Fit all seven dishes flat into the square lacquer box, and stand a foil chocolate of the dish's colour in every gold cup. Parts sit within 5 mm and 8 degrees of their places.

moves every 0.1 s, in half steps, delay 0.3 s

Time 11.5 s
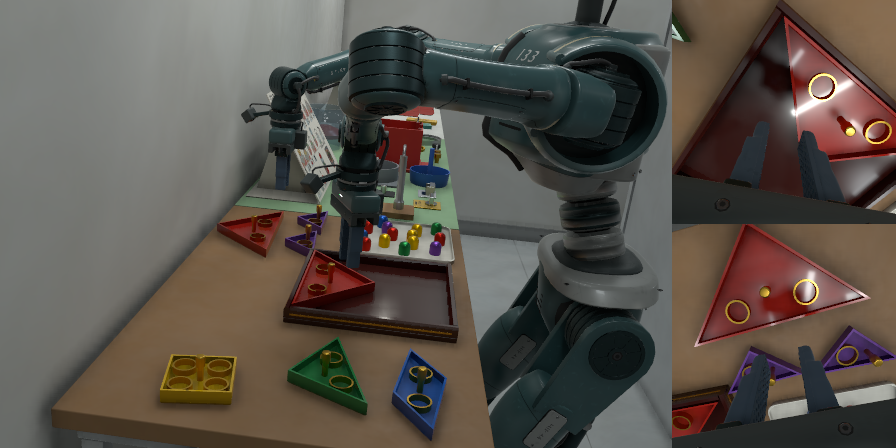C518 R476601604499600500511500599028e539527642 L514607514499600500469499595028e519521442

L540500400e596526397
L540502400498496500500e612538400
L540502400e625536413
L542504402498496500500
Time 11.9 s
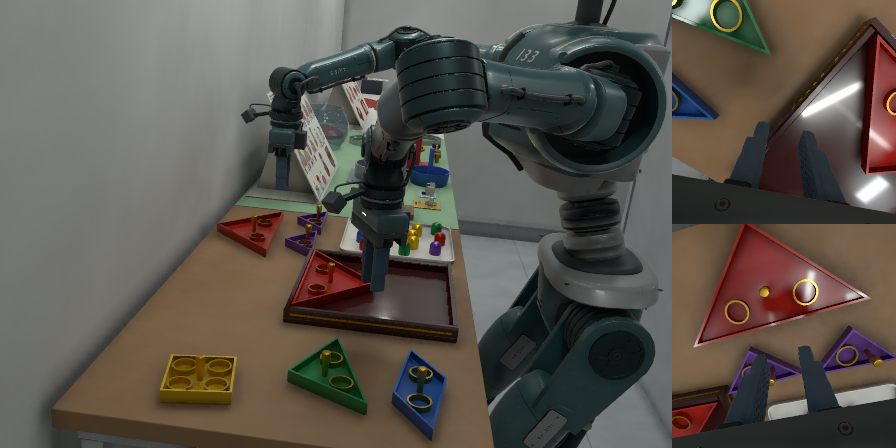C518 R476601604499600500511500599028e539527642 L522607492499600500467499594028e536523420

L541510404500496500500
L539518408
L529530424498498498500
L520538449498498498500
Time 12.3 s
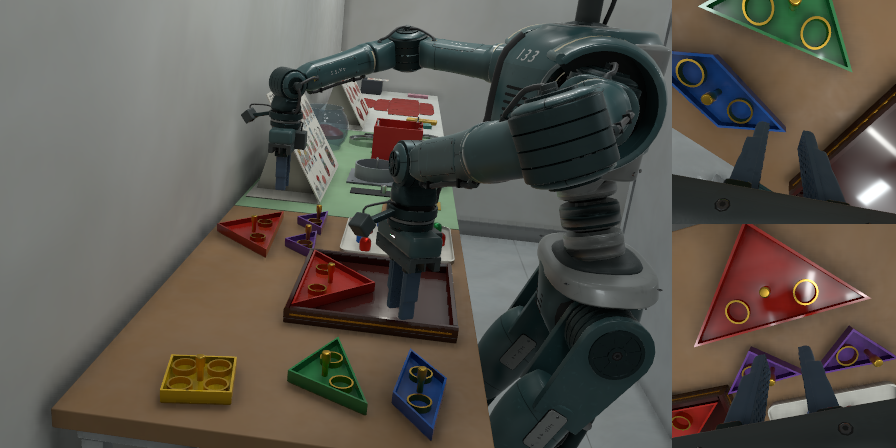C518 R476601604499600500511500599028e539527642 L532608470499600500464500593028e567530403

L509526475
hold
hold
L500500500
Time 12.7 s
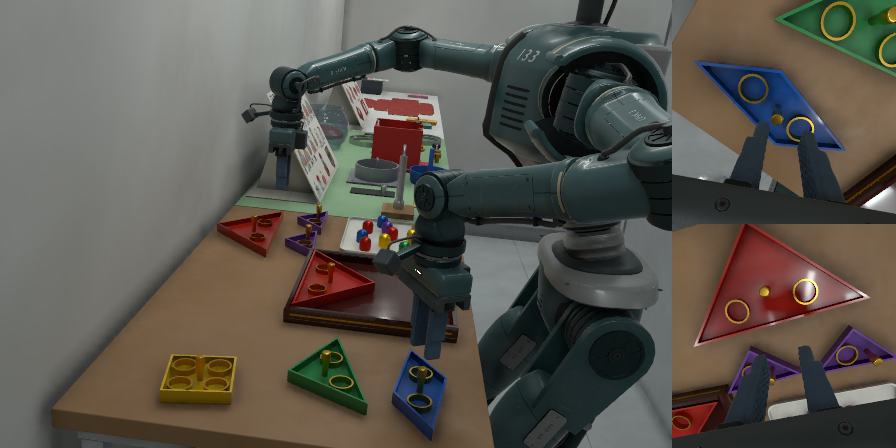C518 R476601604499600500511500599028e539527642 L537614455500600500463500593028e583533401

L498502500
L496508499
L493516496
L495522497
L498524498500500502492
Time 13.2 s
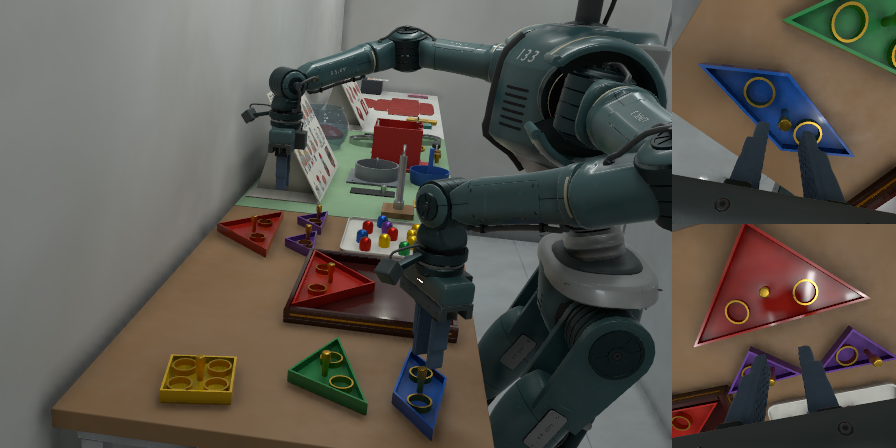C518 R476601604499600500511500599028e539527642 L537615455500600500463500593028e582533401

L500524500
L500522500
L500514500
hold
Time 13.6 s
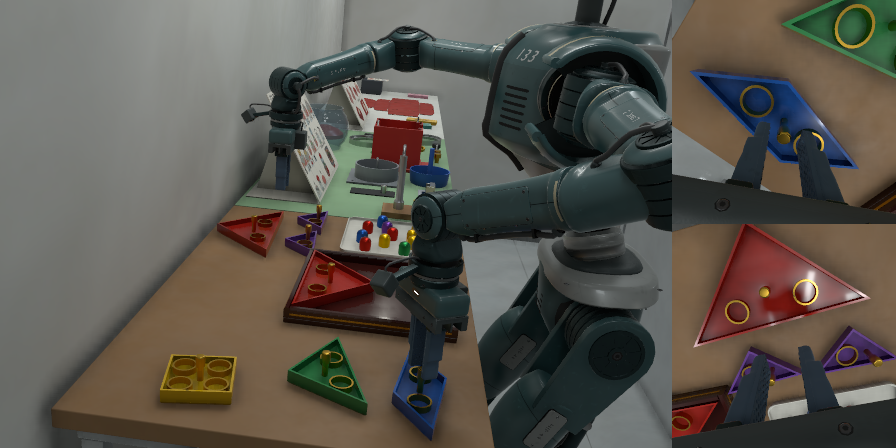C518 R476601604499600500511500599028e539527642 L536620455499600500463500593020e579533401

hold
L500500500500500500480
hold
hold
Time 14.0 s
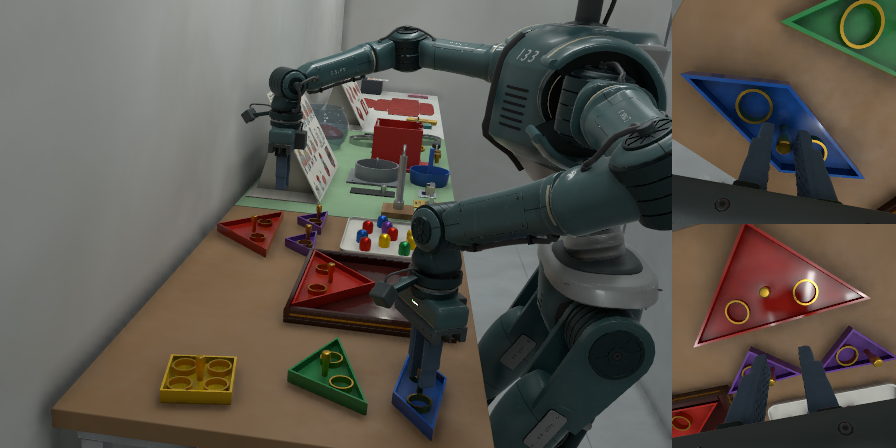C518 R476601604499600500511500599028e539527642 L536622455499600500463500593020e577533401

hold
hold
hold
L500460502
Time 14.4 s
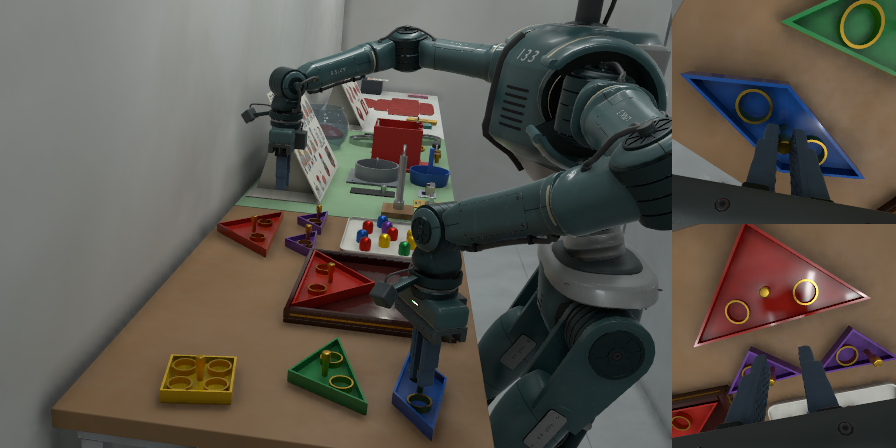C518 R476601604499600500511500599028e539527642 L536622455499600500463500593012e577533401

L498428510
L491444543500496500500
L482478580500494500500
L481496596498494500500
L488500600500494500500
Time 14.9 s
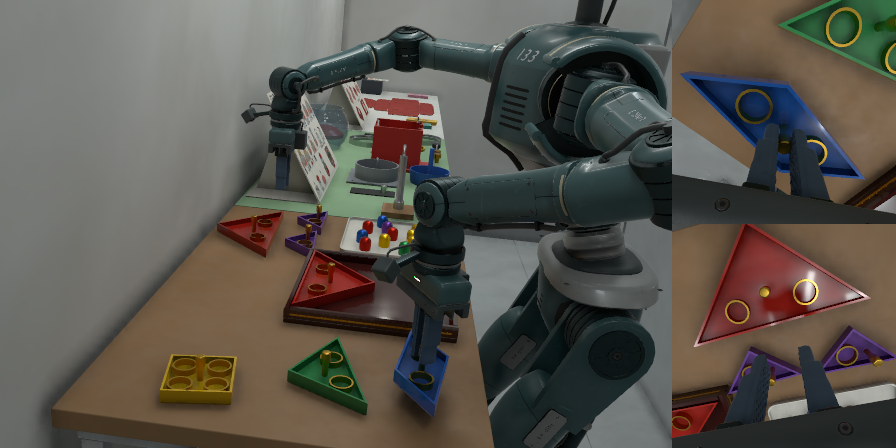C518 R476601604499600500511500599028e539527642 L536612459499600500462500592012e578532401

L497500599502494500500
L503500598502494500500
L511500598500492500500
L519498598500492500500
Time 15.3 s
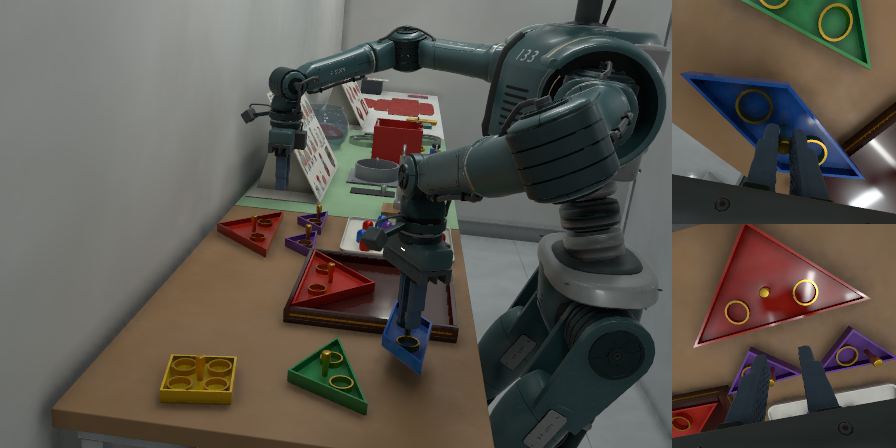C518 R476601604499600500511500599028e539527642 L533612480499600499458500591012e547531411

L528498597502494500500
L534500594502494500500
L540502587500494500500
L543502582500494500500
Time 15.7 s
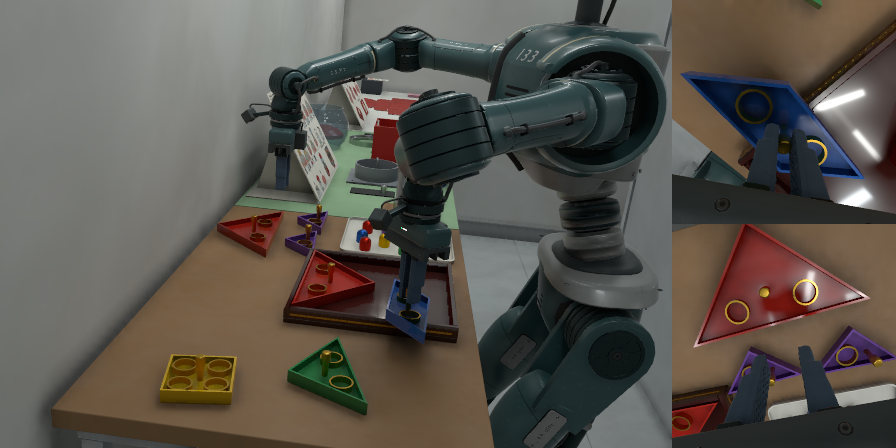C518 R476601604499600500511500599028e539527642 L537611502499600499453500588012e525535431

L540506567502494500500
L531512549502496500500
L517508526
L507502507
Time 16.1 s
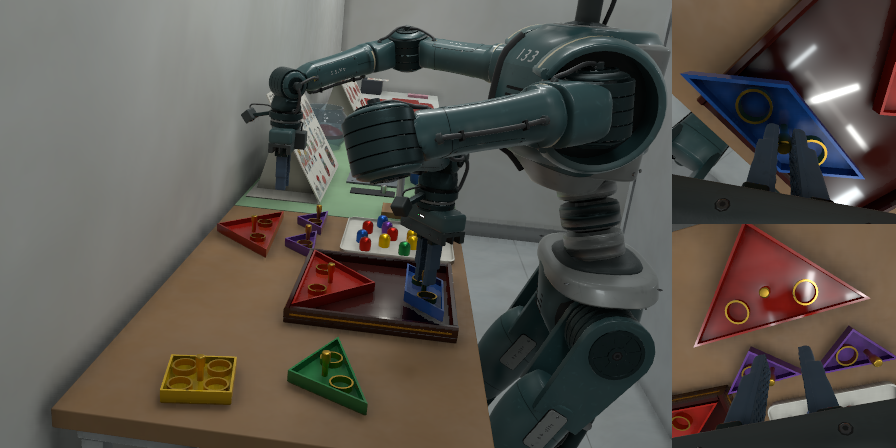C518 R476601604499600500511500599028e539527642 L546612520499600499449500586012e514543454

hold
hold
hold
L500508500
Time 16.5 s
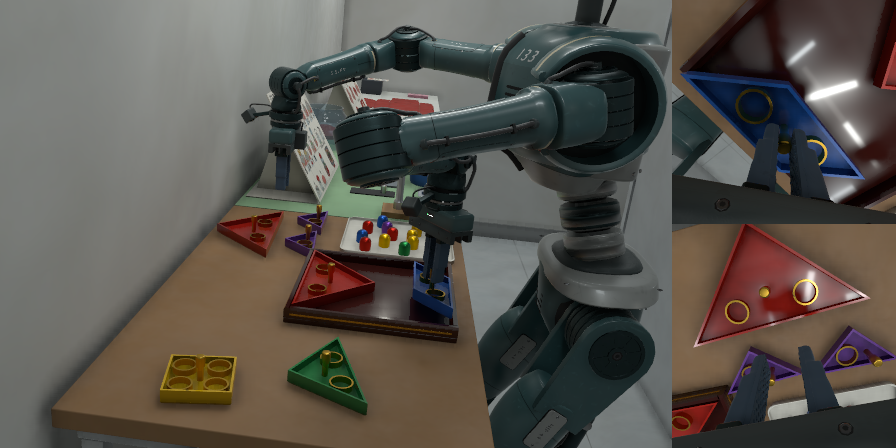C518 R476601604499600500511500599028e539527642 L548614523499600500448499586012e513545458

L500516500
L500518500e500504502
L500518500
L500518500
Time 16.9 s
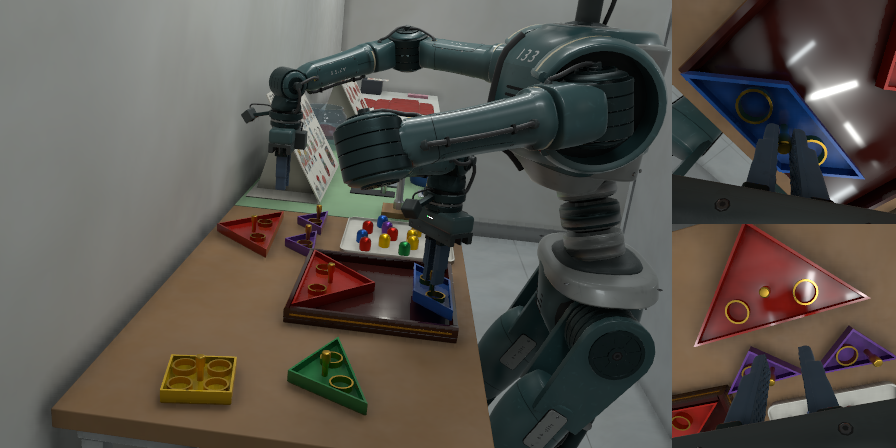C518 R476601604499600500511500599028e539527642 L548615523499600500448499586012e513546458

L500516500
L500510500
hold
hold
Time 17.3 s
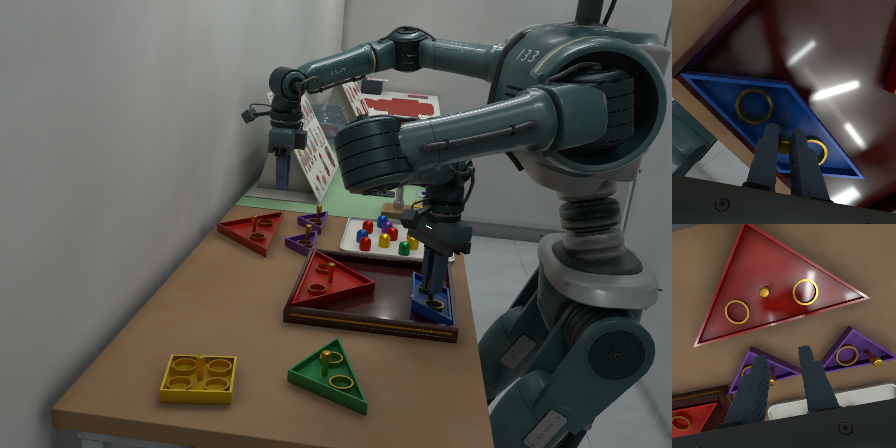C518 R476601604499600500511500599028e539527642 L548619523499600500448499586012e514548459

L500502500500500498510
L500502500500500498508
hold
hold
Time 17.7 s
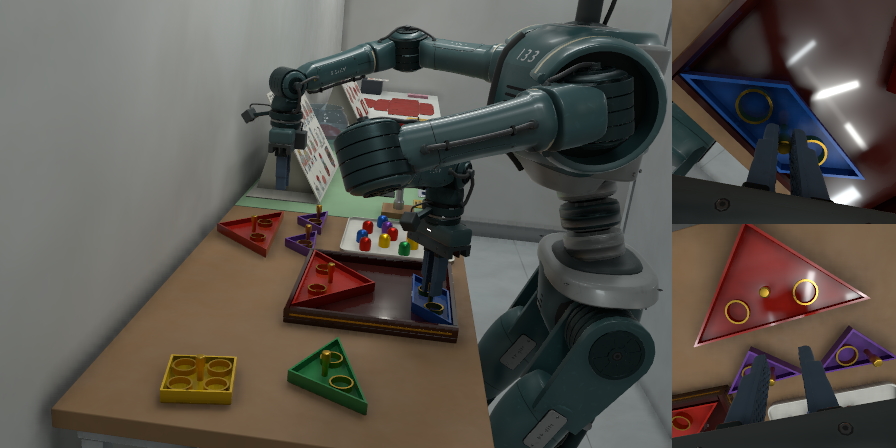C518 R476601604499600500511500599028e539527642 L548620523499600500449500586017e514548458

L498478498500500502508
L493438495
L473430480
L446456455
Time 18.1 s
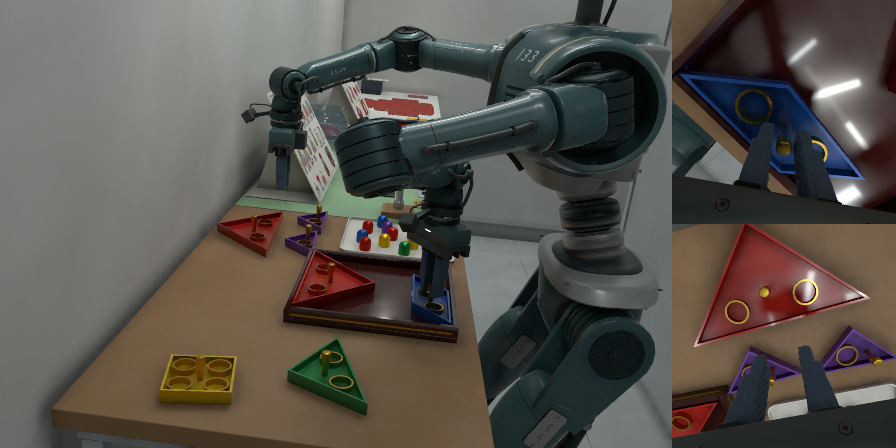C518 R476601604499600500511500599028e539527642 L548618523499600500449499586025e514547458

L426480439500502500500
L419494433
L417500433498502500500
L417500433498504500500
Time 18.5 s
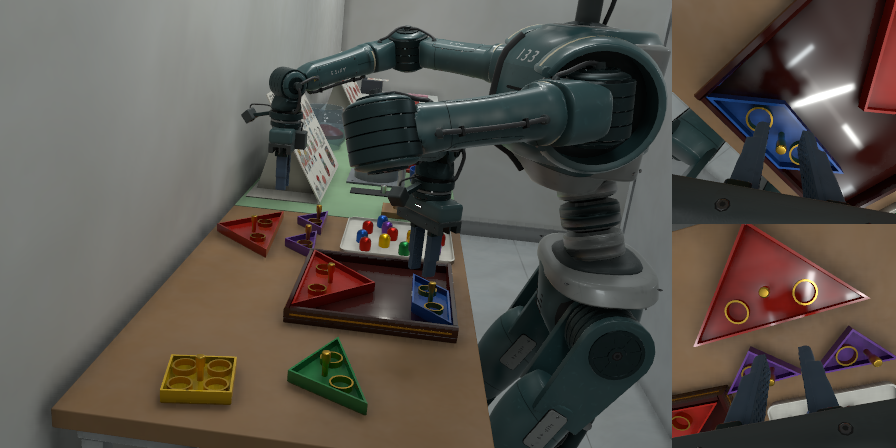C518 R476601604499600500511500599028e539527642 L535607513499600500449499586028e517537444

L417500433
L417500433500502500500
L417500433500502500500e534484462
L417500433500502500500
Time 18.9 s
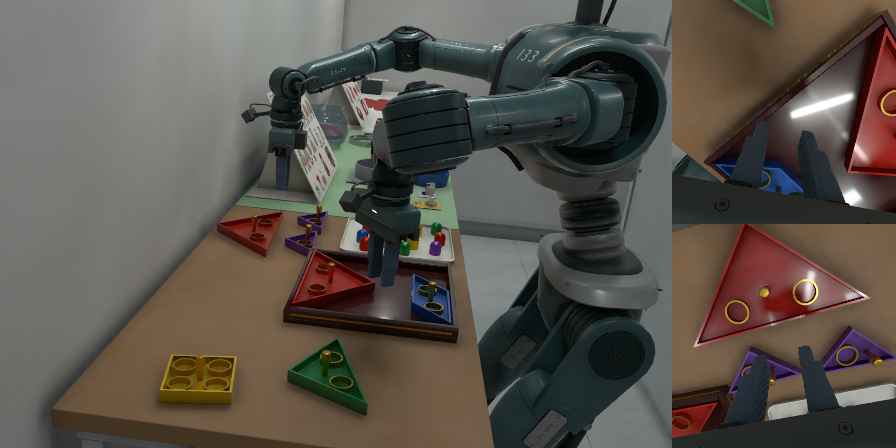C518 R476601604499600500511500599028e539527642 L519607500499600499451500587028e528532427

L419500433500502500500
L419500433
L417500433500504502500
L417500435
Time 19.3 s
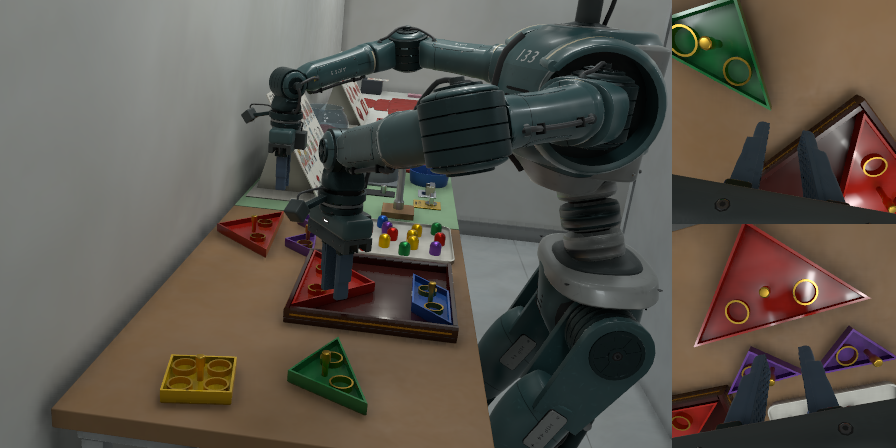C518 R476601604499600500511500599028e539527642 L501607484500600500452500588028e535530421

L419500433500502500500
L419502433
L419506433498502500500
L419512435
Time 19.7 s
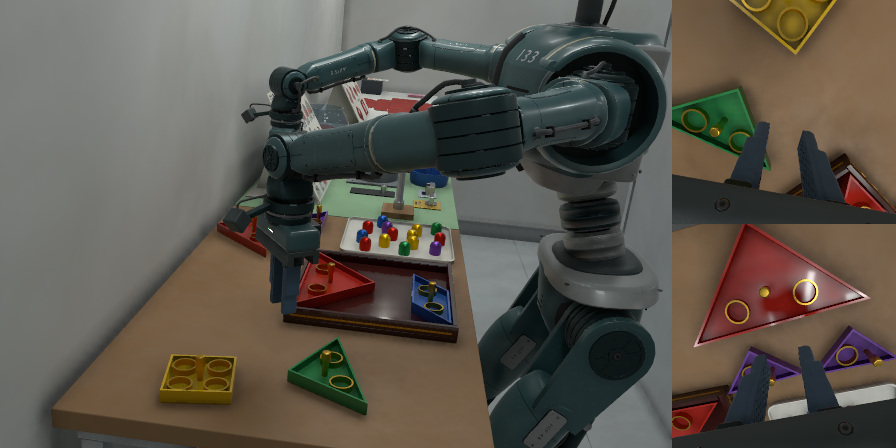C518 R476601604499600500511500599028e539527642 L483607470499600500453500588028e536531420

L429524445500502502500e472510527
L451536460500502502500
L472532476
L489518492
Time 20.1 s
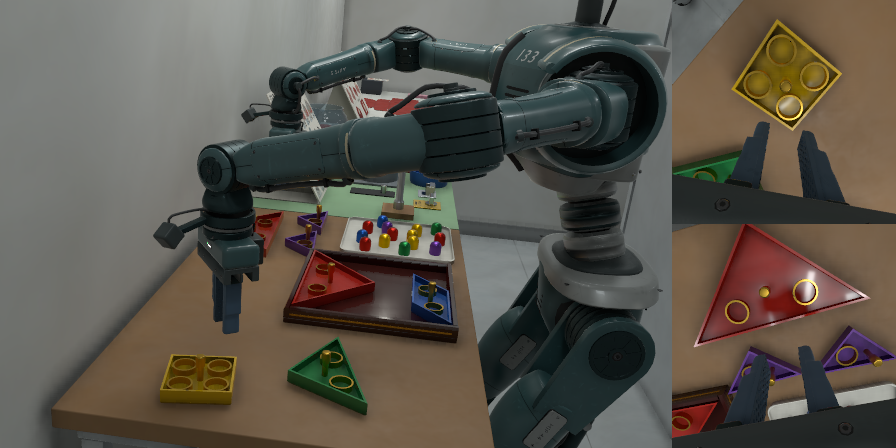C518 R476601604499600500511500599028e539528642 L466610456500600500454500589028e531533425

L496504499
L500500500
hold
L500510500
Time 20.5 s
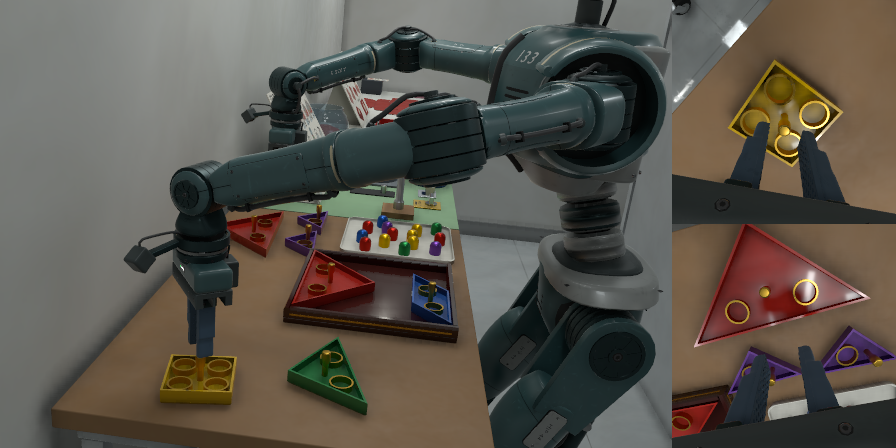C518 R476601604499600500511500599028e539528642 L462615453499600499455500589028e529535427

L500526500
L500534500500500500492
L500530500
L502520500
L500508500
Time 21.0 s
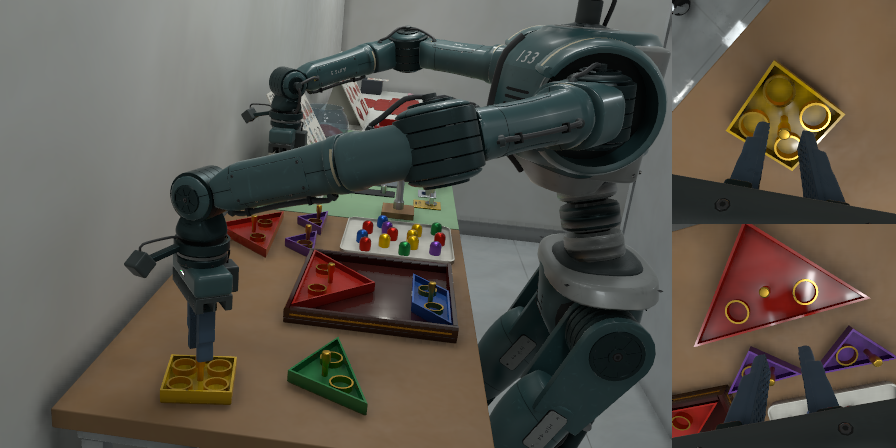C518 R476601604499600500511500599028e539528642 L462618453499600499455500589028e528537428

hold
hold
L500500500500500500480
hold
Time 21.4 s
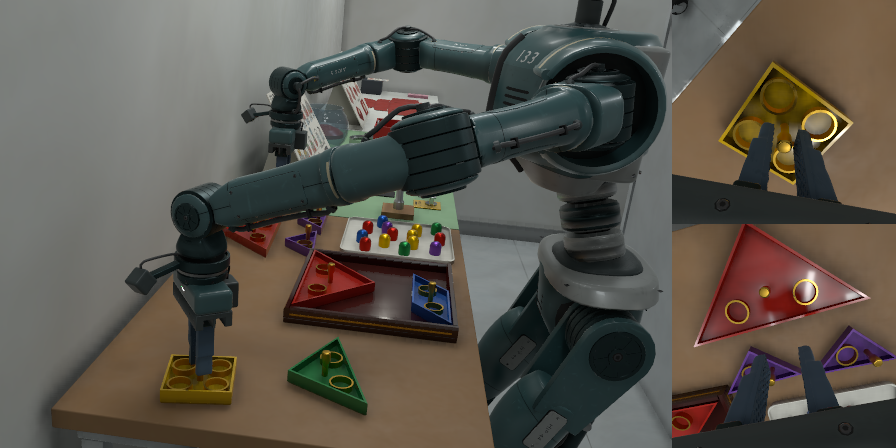C518 R476601604499600500511500599028e539528642 L462622453499600499455500589020e528538428

hold
hold
hold
hold
L502460502
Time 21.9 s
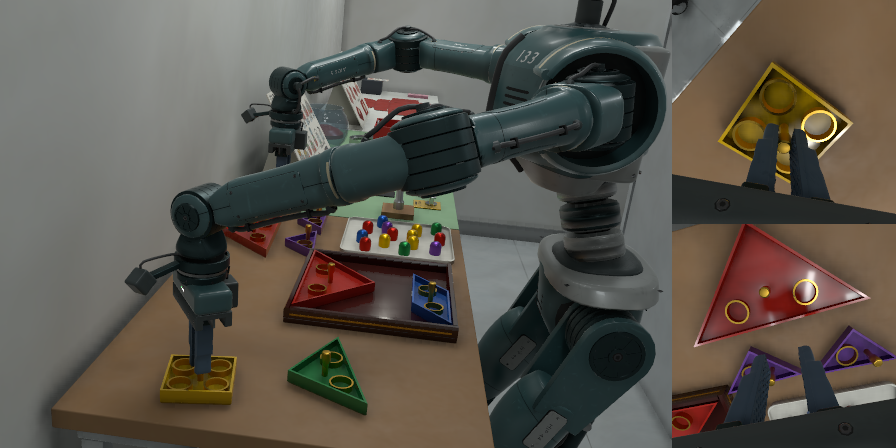C518 R476601604499600500511500599028e539528642 L462622453499600499455500589012e528538428

L506420509500498500500
L522414533500494500500
L539434559500490500500
L548462577500488500500
L555484584500486498500e500486502
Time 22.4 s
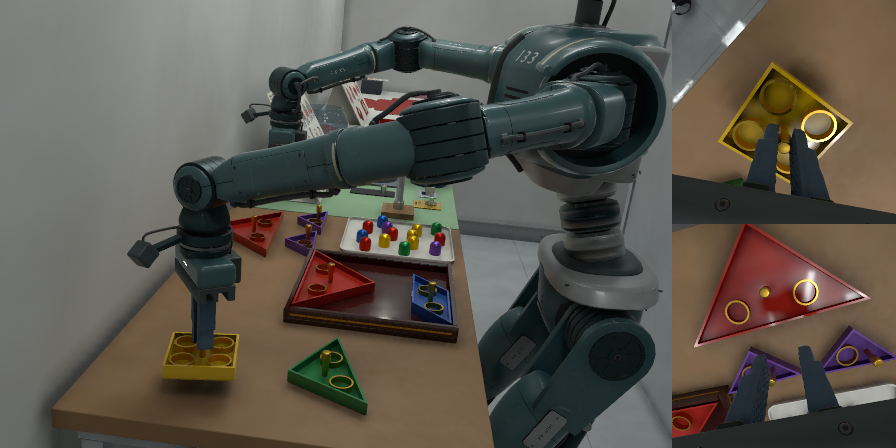C518 R476601604499600500511500599028e539528642 L464609456499600499453500588012e530532425

L558494587500484498500e494486509
L558498587500484500500
L558500587500484500500
L556500589502484500500
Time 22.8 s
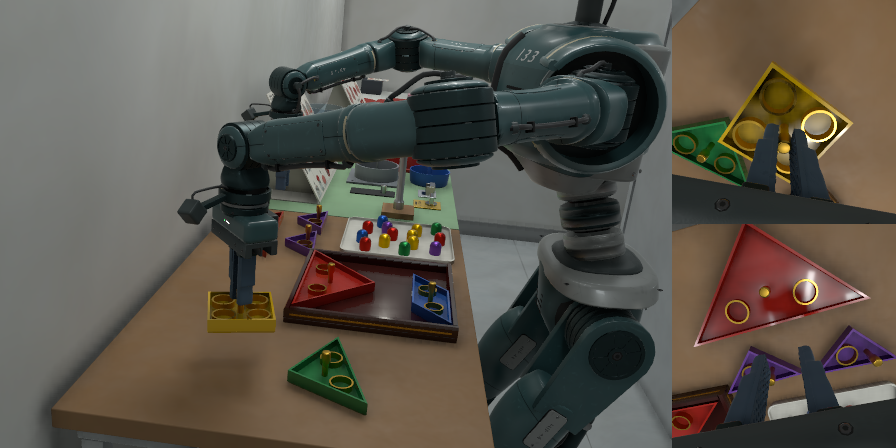C518 R476601604499600500511500599028e539527642 L476604474499600499444500583012e530529425

L558500589502484498500
L558500587500484498500
L558500587500484500500e466500548
L558500587500484500500e465500552
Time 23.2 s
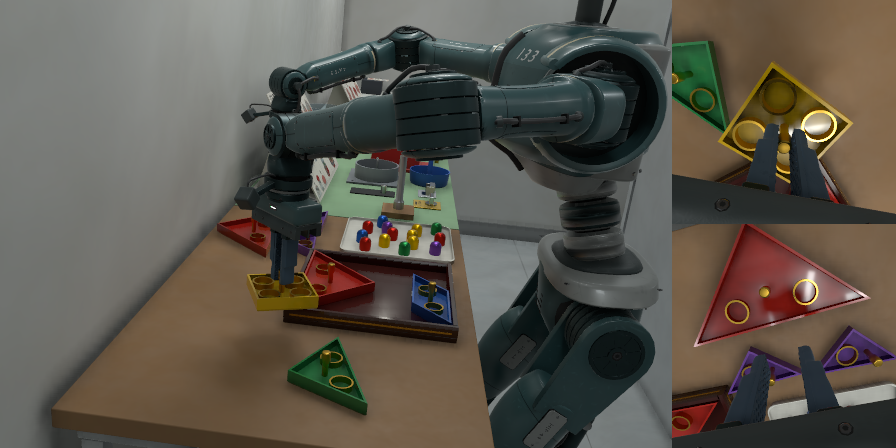C518 R476601604499600500511500599028e539527642 L489604493499600500434500575012e526529430

L556500587500484500500e466502559
L556500587502484500500e467504565
L558498587502484500500e468504569
L558498587500484500500e470506578
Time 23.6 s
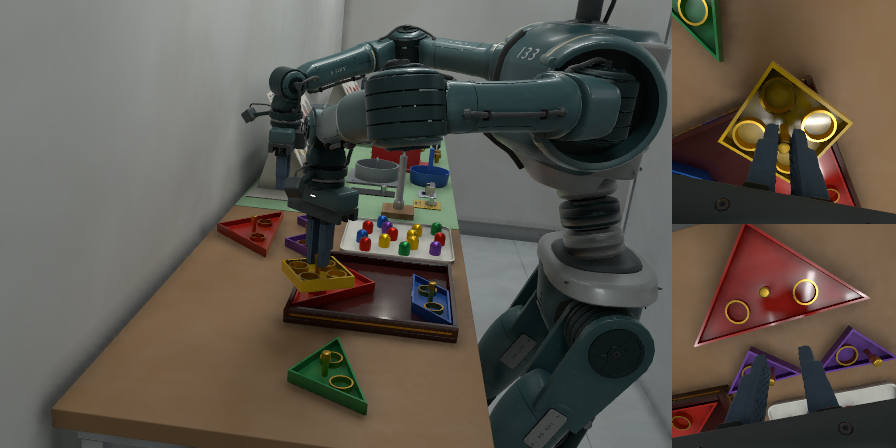C518 R476601604499600500511500599028e539527642 L502604513499600499426500567012e518529442

L556502587500484498500e474508582
L556506587502484498500
L556514587502484500500
L552524579500486500500
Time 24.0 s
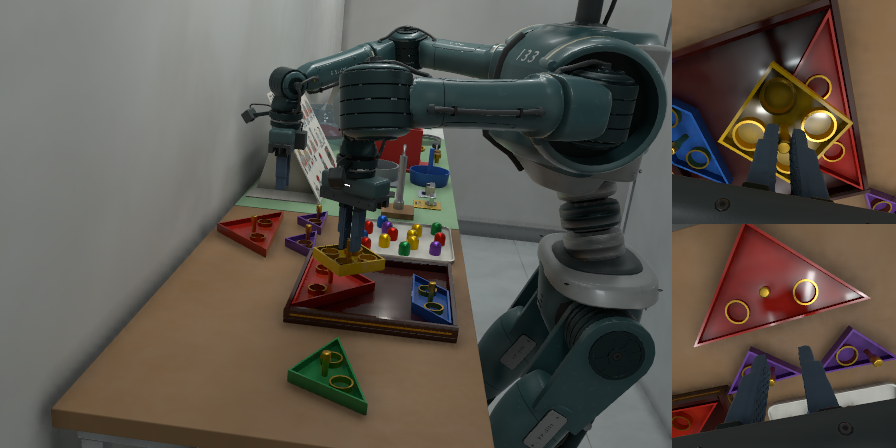C518 R476601604499600500511500599028e539528642 L515604532499600499418500557012e511530459

L537536558500490500500
L522544533502494500500
L509530514
hold
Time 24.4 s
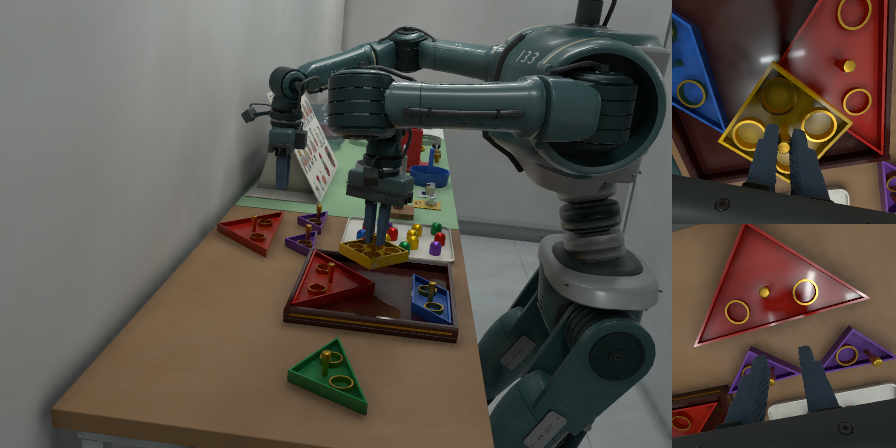C518 R476601604499600500511500599028e539528642 L526609548500600499413500549012e509536477

L500500500
hold
L500500500
L500508500
L500514500
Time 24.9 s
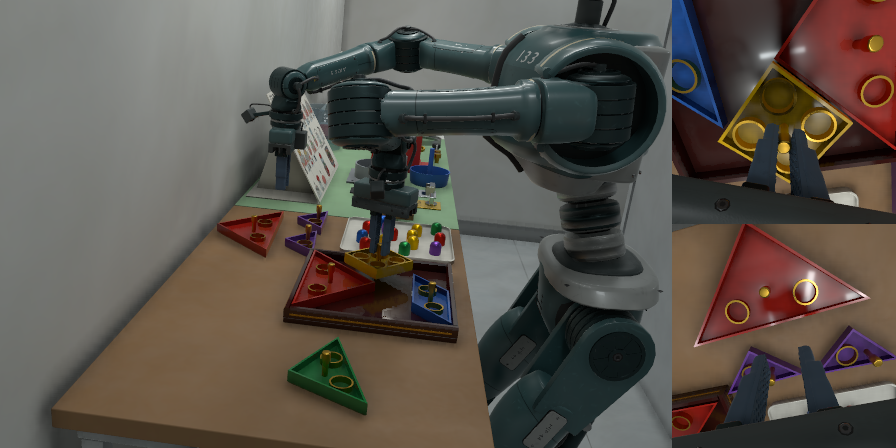C518 R476601604499600500511500599028e539528642 L527613550499600501412499548012e509538479

L500518500
L500518500
L500518500
L500516498
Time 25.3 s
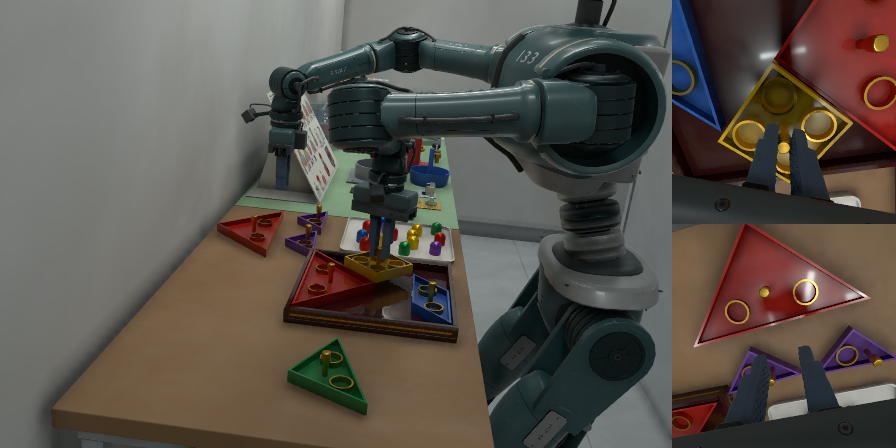C518 R476601604499600500511500599028e539528642 L527616550500600500412499548012e510540480

L500510498
hold
hold
L500500500500500500510
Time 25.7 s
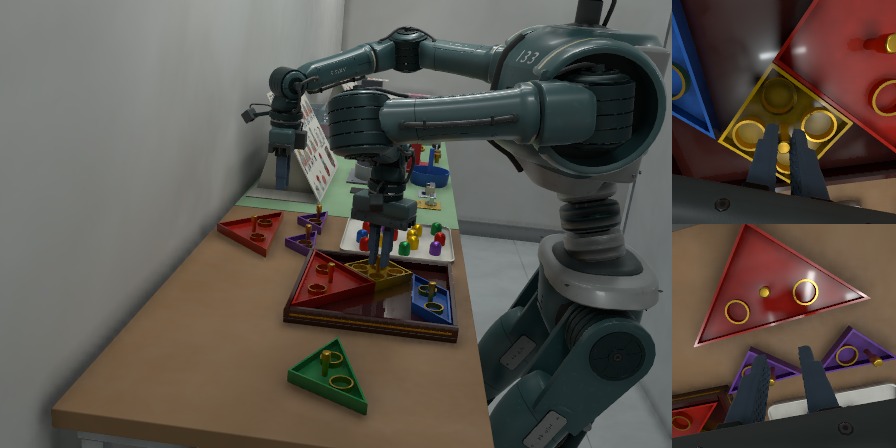C518 R476601604499600500511500599028e539528642 L527619550500600500412499548012e510542480

L500500500500500500508
hold
hold
L500478500500500500508
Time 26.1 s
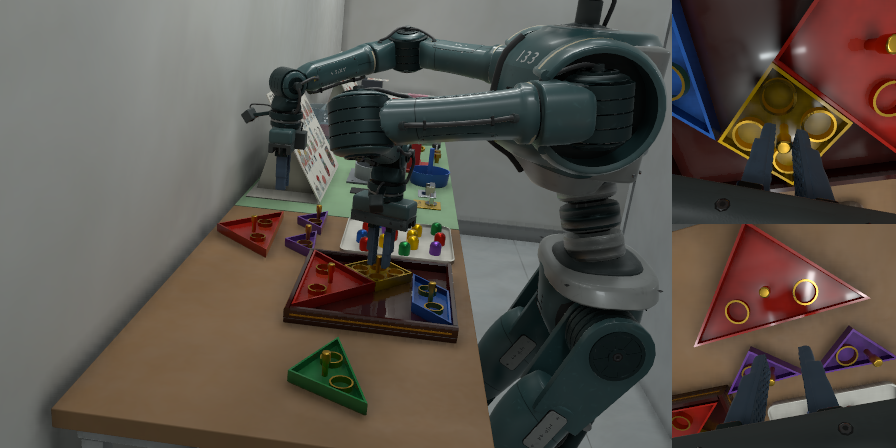C518 R476601604499600500511500599028e539528642 L527619550500600500412499548020e510542480

L498440498
L494430476500498500500
L485448442500494500500
L478472416500490500500
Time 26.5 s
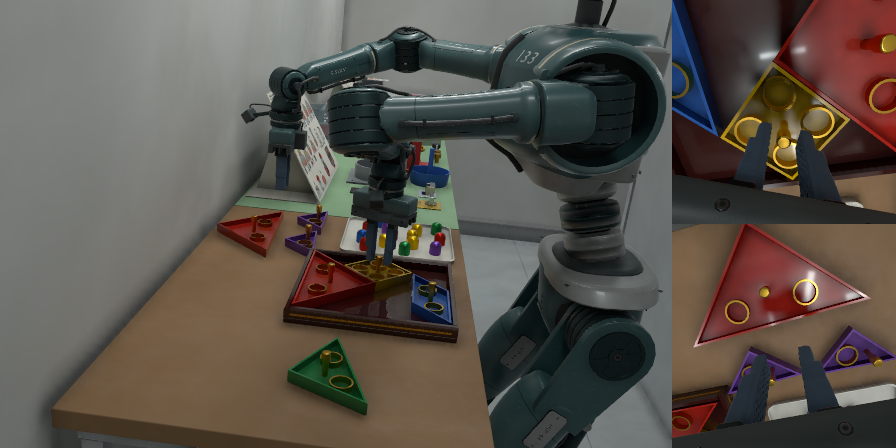C518 R476601604499600500511500599028e539528642 L527613550499600500412499548028e509538479

L476490406498490500500
L477498402498490500500
L477500402500490498500e532486400
L475500401500490500500
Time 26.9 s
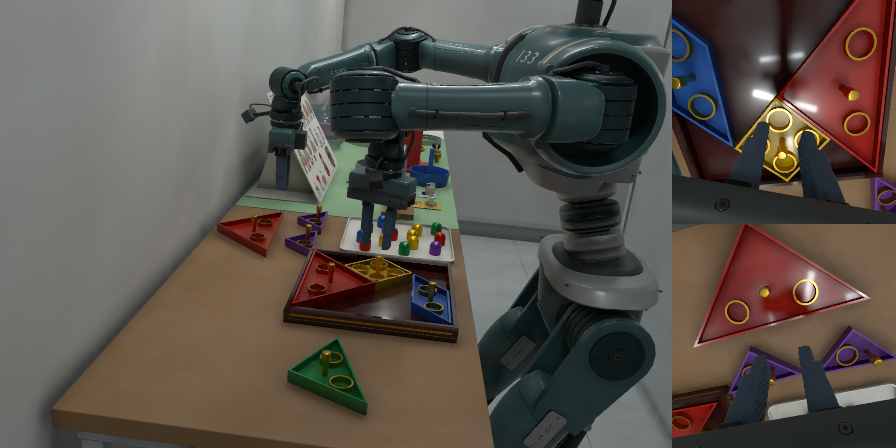C518 R476601604499600500511500599028e539528642 L523606534499600500410499543028e511533461

L474500403498490500500
L474502403498490500500
L475502401500490500500
L475500401500490500500
